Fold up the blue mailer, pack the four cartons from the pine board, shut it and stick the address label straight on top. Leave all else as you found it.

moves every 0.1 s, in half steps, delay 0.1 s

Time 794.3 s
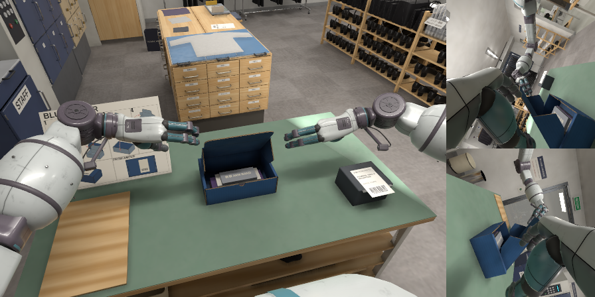C540 R557640426442568544421464451094t521501654i530615655m506615655e691614343 L464618401551572547414546523094t521499653i530384655m506385655e402604276

R494496562487506487500 L559456517479508501500e518484561
R488494560487506487500 L564462513480508499500e519488556
R474494551490506487500 L568468508480508499500
R457498537490506487500 L572476507480508499500
R445500520490506487500 L573480508480508499500
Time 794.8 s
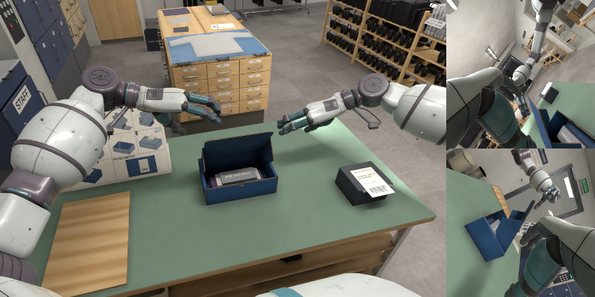C540 R554639441452579538415468458100t521498654i530618655m506618655e680609355 L479606404554579529416551520100t521502653i530382655m506382655e407600293

R441502506487506487500 L573488508480508499500e527494553
R440504498487506487500 L574494511480508499500e530494552
R440502495489506488500 L574498514480508499500e534498553
R441502493489506488500 L576504515480508499500e538504554
R441504493489506488500e452478533 L576510515480508499500e541506554
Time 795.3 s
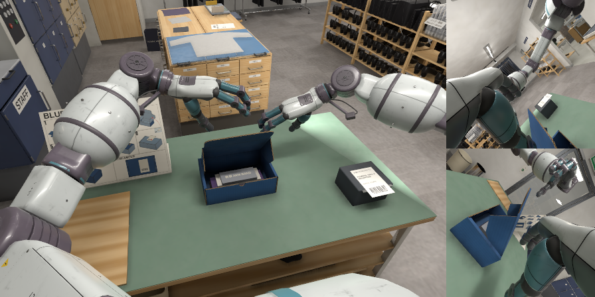C540 R539640443463587531410474466100t521498654i530618655m506618655e667605365 L499603406556582509418554516100t521502653i530382655m506382654e416599307

R440504495489506488500e449476531 L574510516480506499500e544506554
R438504494489506488500 L568514511480506499500e542508547
R439506492489506488500 L546524491488504498500e519514515
R441506493489506488500 L524532468
R439502492489504488500 L505526463
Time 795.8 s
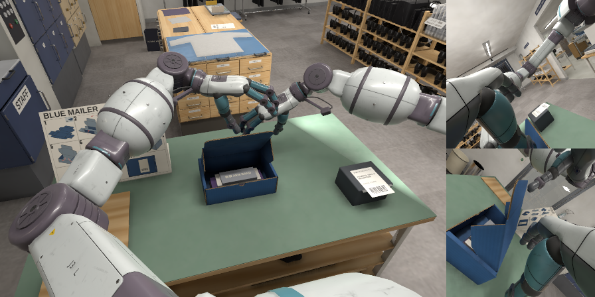C540 R524642441474594523406481473100t521498654i530618655m506618655e653599374 L517607407556582491419557512100t521502653i530382655m506382654e425601319

R439502489489504488500 L501522467
R440506488489506488500 L506538458t501500500
R443510488489506488500e441480519 L514562444e478530451
R445510482489506488500 L515578440t502500500e477532448
R450510475490506487500 L510580446e485534452
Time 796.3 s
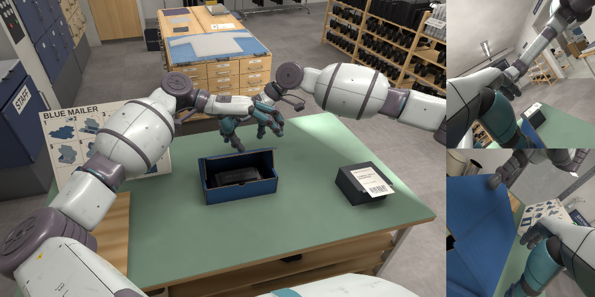C540 R509643438486598513403488480100t521498654i530618655m506618655e636596379 L519617396556582492419557512100t520502653i530382655m506382654e421607310

R459522472489504488500 L508588452e491538457
R467534474489504488500 L507594462e497540462
R479548481489506488500 L506598474e503538471
R490550487489506488500 L504590485
R498534493 L501572496t501501500
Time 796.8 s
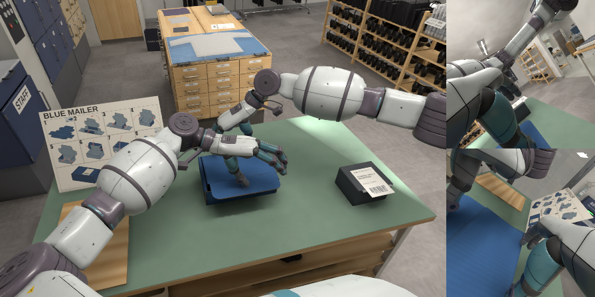C540 R499650431497600503401498485100t521498654i530618655m506618655e624594381 L521641385557582492419557512099t521502653i530382655m506382654e418617299

R500512497 L500554503
L498542509t501502500
L498540512
L498528512t501505499
R499502504 L499512504498500499500
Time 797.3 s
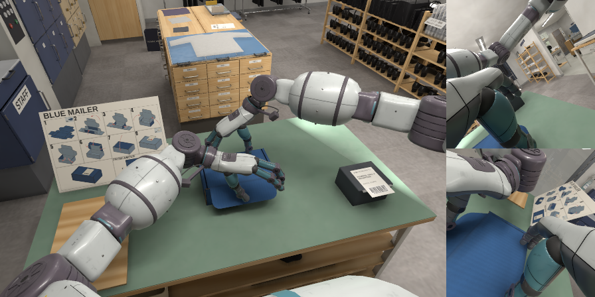C540 R499655430500600500401500487100t521498654i530618655m506618655e622596381 L521654386556582492419557512097t523499654i530382655m506382654e422623298

R496494517 L499498489495496496500t499506499e490498487
R493488531 L497490475492490491500t498507499e481498469
R490490538 L493482471489488488500t497506499
R490496538 L492474475489488488500
R491508539 L490466484489488488500
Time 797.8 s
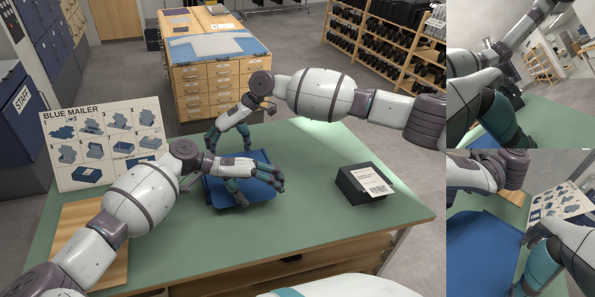C540 R498653435500600500401500486100t521498654i530618655m506618655e618595382 L521654382560579491421561504102t523504653i530382655m506382654e419623293

R494516536 L489458494490490490500t499500500
R497528523 L486456501490490490500t500498501
R499534507 L483456505489488488500t500497501
R503532487 L482458506489488488500e485488483
R506522474 L483460505490488490500t500498500
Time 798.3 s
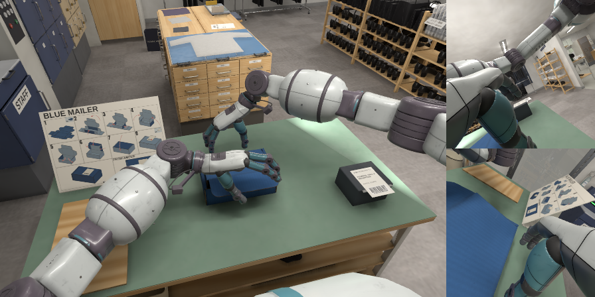C540 R497659442500600500401500486100t521498654i530618655m506618655e611598381 L517642380569571490428568488102t521504653i530382655m506382654e414621285

R505508481500500500500 L492474504
R503504493 L497492500
hold
hold
hold
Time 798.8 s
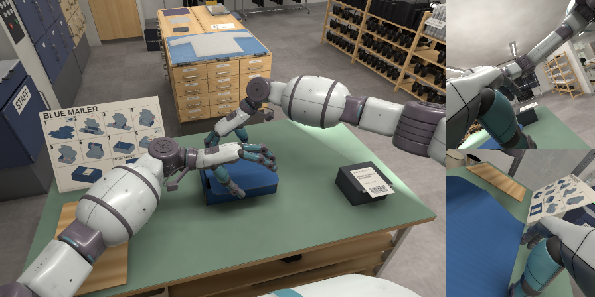C540 R498661439500600500401500487100t521498654i530618655m506618655e613599381 L516637381572569491431570483100t521502653i530382655m506382654e413620284

hold
R499500502 L502500501
hold
hold
hold
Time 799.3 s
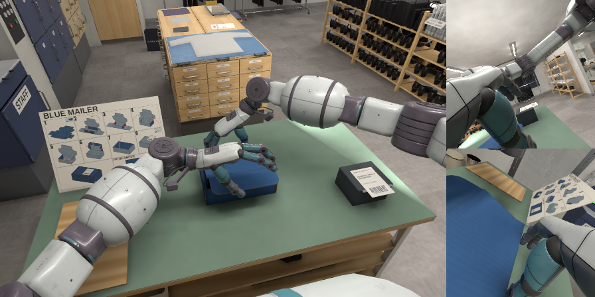C540 R497661439500600500401500486100t521498654i530618655m506618655e613599381 L516637381572569491431570484100t521502653i530382655m506382654e413620284

hold
L500514500
L500526503
L496524517503494497500
L492510532505486497500
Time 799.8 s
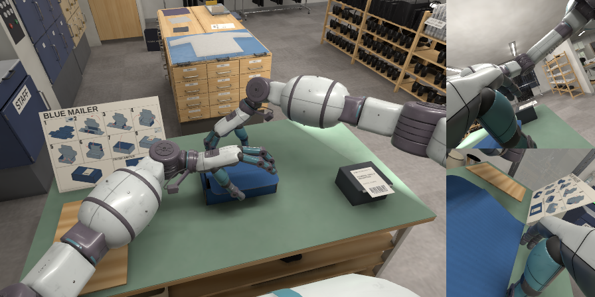C540 R497661439500600500401500486100t521498654i530618655m506618655e613599381 L516641382572569491431571483100t521502653i530382655m506382654e414621284

L489504532507482498500
Rt501502500i500499500m500499500 L490500528510482498500e494502488
Rt501507501i501496501m500497500 L490502528510484498500t494500500
Rt502511501i501493501m500496500 L490502528511484499500
Rt502509501 L490504528511484499500t490500499
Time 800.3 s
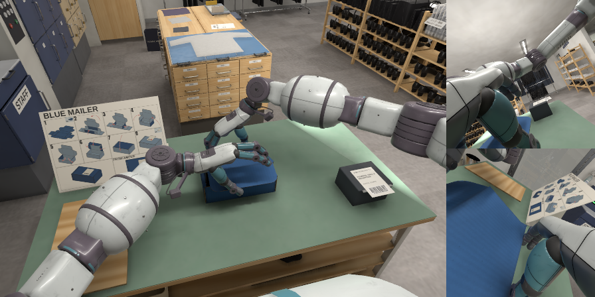C540 R497661439500600500401500487096t519500654i528617655m506616655e613599381 L513641390574567507436573477100t528502654i530382655m506382654e414623282

Rt502504500i502496500m500499500 L490504528511484499500t489500499
Rt502499500i502499500m500501500 L490504528510484498500t488500499
Rt502496500i502500500m500502500 L491504527510482498500t490501499
Rt501495500i502501500 L490506525511482499500t491501499
Ri502501500m500502500 L491508524511484499500
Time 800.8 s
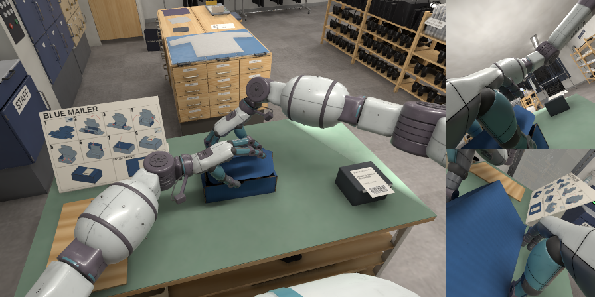C540 R497661440500600500401500487091t521504654i528615655m506616655e613599381 L511642397573564523441576473100t520502653i530382655m506382654e414627278

Rt501497500i502501500 L490506525511484499500t495501499e506512489
Rt501497500 L492508522508484499500
Ri501501500 L495504516506490499500t497501499
Ri501500500 Lt498501500
Rt500503500i501498500m500499500 Lt499501500
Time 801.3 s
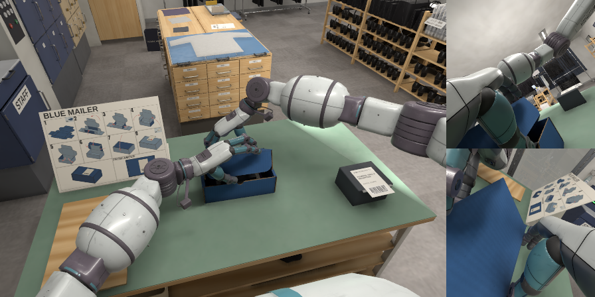C540 R497661439500600500401500487097t521500654i528617655m506617655e613599381 L509644403570562536446579471100t518502653i530382655m506382654e416630275

Rt500507500i501496501m500498500 L500500500502500501500
L500502500t499501500
Rt500502500i501498501m500499500 Lt499501500
Rt500497500i501500500m500501500 Lt501501500m500502500
Rt500496500 L501504506495500509500t502500500i500499500m500501500
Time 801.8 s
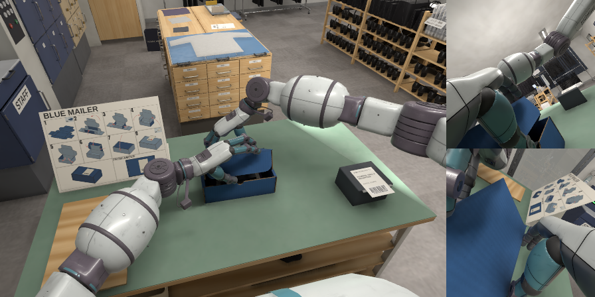C540 R497661439500600500401500487090t521505654i528615655m506616655e613599381 L509644403569562537445578471099t519501653i530382655m506382654e416630274

Rt500496500i502501500m500502500 L498506512491498518500t502493501i500504500m500503500
Rt500497500 L496508515490498522500t501483501i500510501m500505500
L496508512490500522500t499480501i500513501m500507500
Rt501500500 L495506506491506521500t498475499i499516501m500510500
Rt501504500i501497500m500499500 L494512501489514520500t497477498i498516500
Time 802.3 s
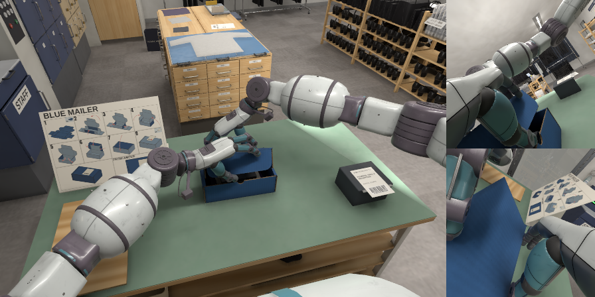C540 R497661439500600500401500487096t520501654i528617655m506617655e613599381 L508645405559574532435567465084t526490655i532388656m505382654e411621279

Rt501508500i501495500m500497500 L494514498488516521500t497485499i498510500m501511500e491458536
Rt502506500 L496514499490514522500t498498500i498503500m501506500e490454535
Rt501502500i501497500m500499500 L497512497490508525500t498507501i498498500
Rt501497500i501500500m500501500 L498510496488504524500t497514500i498494499
Rt501496500m500502500 L500506497492500517500t497517499i498492498
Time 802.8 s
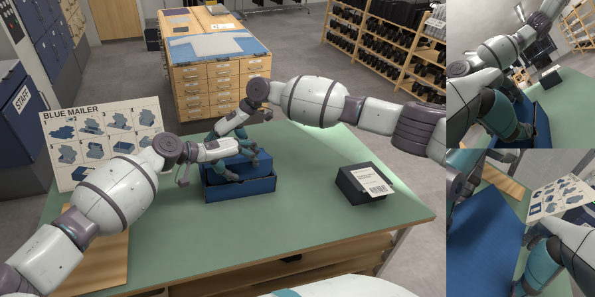C540 R497661439500600500401500487088t520506654i528615655m506615655e613599381 L508648403548586520420552469062t524476654i532400656m505387654e409611287

Rt501495500i502501500 Lt497516498i498492498
Ri502501500 Lt497513499i498491499m501506500
Rt502496500i502502500m500501500 L497504503t497509499i497491499m501507500
L499504502497498503500t496504500i497494500m501511500
Rt502497499 L502504501494494511500t498494500i498501500m501502500
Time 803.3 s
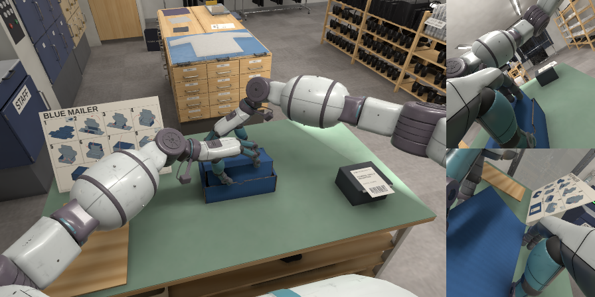C540 R497661439500600500401500487094t519502654i529616655m506617655e613599381 L508649402544588518418547468083t523494653i532394654m505387654e409608289

Rm500501500 L506504499492488517500t499484500i498508500m501504500
Ri501501500 L507504498491484521500t501474498i498514499m501507499
L508506496490484522500t502470496i498520498m500510499
L504506498490488522500t500508500i498497500m500506500
L503506500488490524500i498489501m500504501
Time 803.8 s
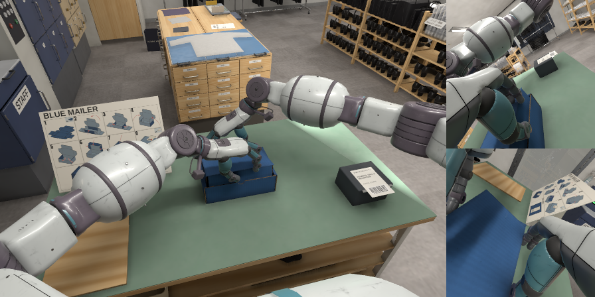C540 R497661439500600500401500487095t519502653i529617655m506618655e613599381 L510650401529595515416532457045t523466651i531409654m506394654e407600292

L503506500489492520500i498483501m500503501e505464529
Rt503497500 L502504501493496512500i497485500
Li496486499m500507500
Li496488499
L497502503i497492499m501506500
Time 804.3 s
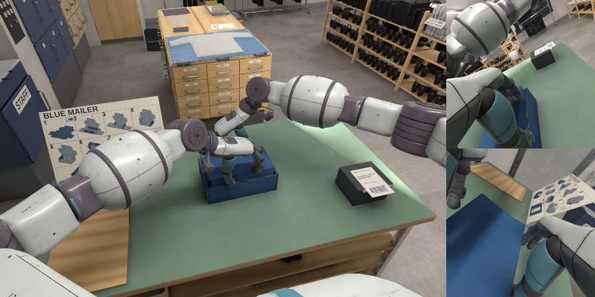C540 R497661439500600500401500486097t517500653i529617655m506618655e613599381 L510651400518598510414521453073t522488653i531396655m505394655e407594297

R500500500500500500500 L500500500500500500500
Li497494500
Li501504501m500498500
Li502507501
Lm500496500
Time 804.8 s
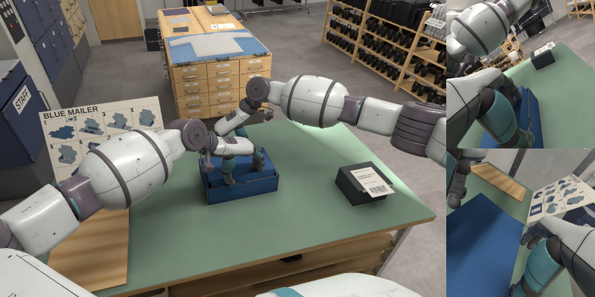C540 R497661439500600500401500486098t521499653i530617655m506618655e613599381 L510651400518598510414521453073t522488653i529392655m506398655e407594296

Rt501499500i500501500 L500502500497498503500i501504500
Rt501498500 L502506501495496509500
L502508501491496514500i500503500
L503506503491498518500
L503506503489498520500i500503500
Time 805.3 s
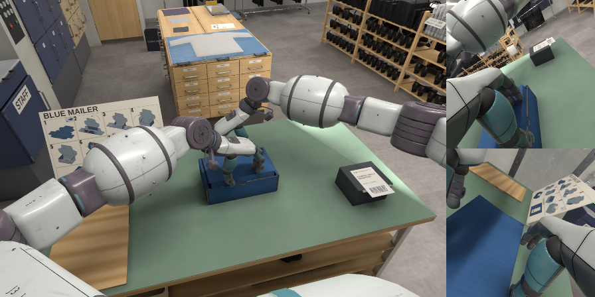C540 R497661439500600500401500486100t521498653i530618655m506618655e613599381 L510652400512599506414513451073t522488653i530395655m506395655e408592299

Rt502499500 L504506501489500520500
L504510501488500521500
L506510502485500524500
L507512503484500526500i499501499e530474552
L506510505488498524500
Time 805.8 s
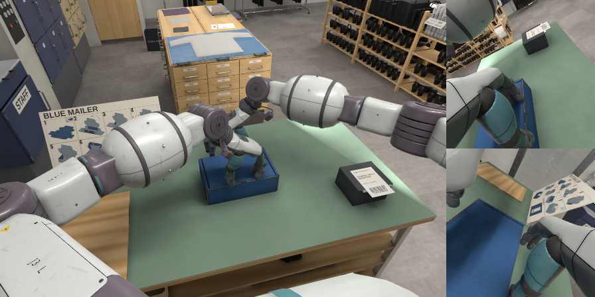C540 R497661439500600500401500486100t521497653i530618655m506618655e613599381 L510654400493600495414491450072t522488653i530397655m506395654e413588309

L503508503492498517500i500499500
Rt501500500 Li500497501
Lm499499500
Li500496501
hold
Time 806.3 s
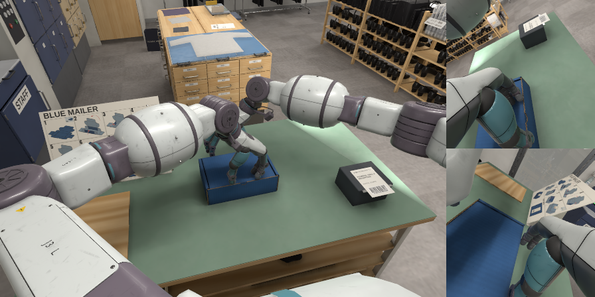C540 R497661439500600500401500486101t521497653i530618655m506618655e612599380 L511653400485598491415482450071t522488653i530398654m505396654e417585315

Li499496500
Rt502501501
R499482504 L493492502i500495500
R501446508 L482456506i500494501
R510416510502506501500 L463428511500502503500i500497500
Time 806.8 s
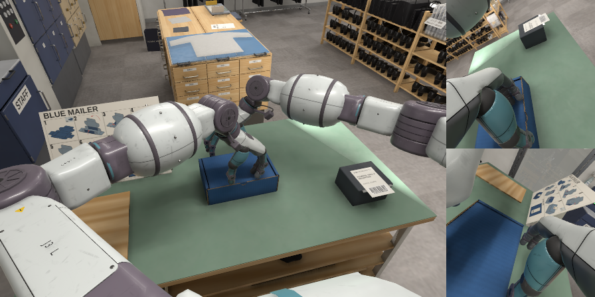C540 R497659440500600500401500486100t522498654i530618655m506618655e612598381 L510652400484598490415481450073t522488653i530394654m505395654e417585315

R527408504503512503500t499500500e551458510 L439428505501506498500i500502500
R548428495502520504500t499500499e582468504 L420448500501508496500e467476458
R569448491502526507500e609478496 L406468499501512493500e463486450
R583468490502530507500 L400480499502514491500i500501500e466496447
R591482486504532508500 L400486499502514491500e469502446
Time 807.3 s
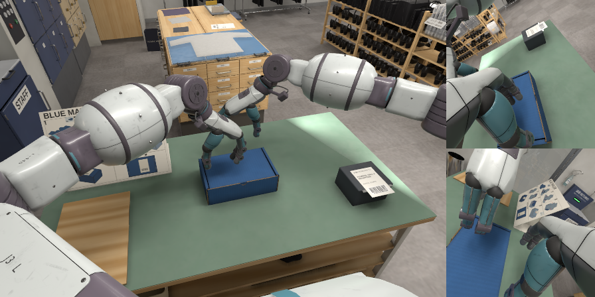C540 R509640440497600503400497502100t522498653i530618655m506618655e629590382 L491638402487599493411485456073t522488653i530395655m505395654e410578307

R591486483504532508500 L400486499502514491500e474500453
R593490480504532508500 L400484496502514491500e479498460
R592490482503530505500 L400486496503512493500e482500462
R593490483503530505500 L399484498503512493500e485498467
R592492485502532507500 L399488498502514491500e489500476
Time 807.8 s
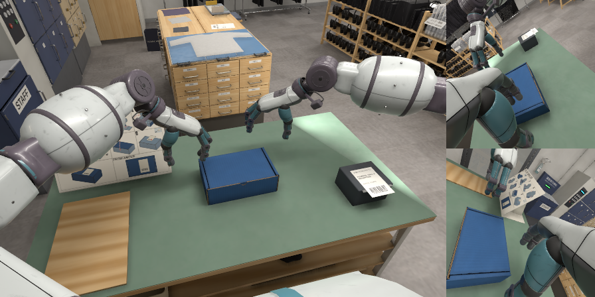C540 R533636436492599509405490531100t522498653i530618655m506618655e661587374 L465633401495600498406494468073t522488653i530395655m505395654e403578294

R591494483504532508500 L400488496502514491500e491500482
R570492487503524505500 L423490497501510496500
R535494492 L462492500
L492500501499502502500
hold
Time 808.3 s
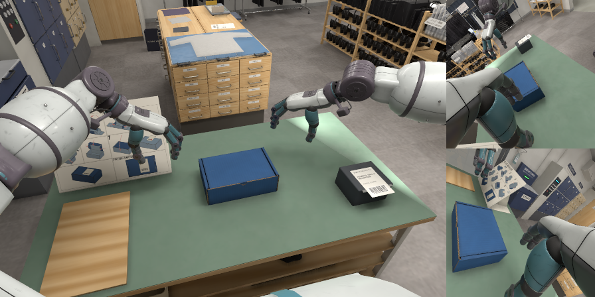C540 R549634432489598514414484548100t522498653i530618655m506618655e681586363 L447630400500600500403500476072t522488653i530395655m505395654e401578289

L500502503
hold
hold
hold
L502500501
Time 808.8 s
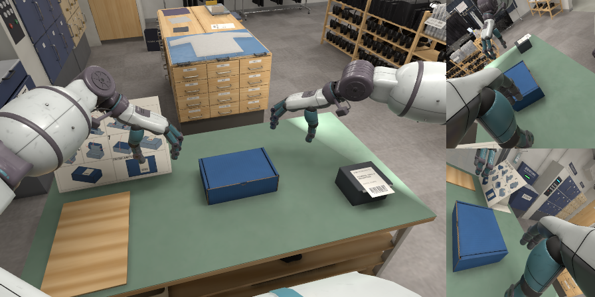C540 R549634432490599513414484548100t522498653i530618655m506618655e680586363 L447631401500600500403500476072t522488653i530395655m505395654e401578290

hold
hold
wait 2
Rt499499500i499502500m500493499
Rt500495500i497506500m500467490
R502502501t500491499i494508499m501448469
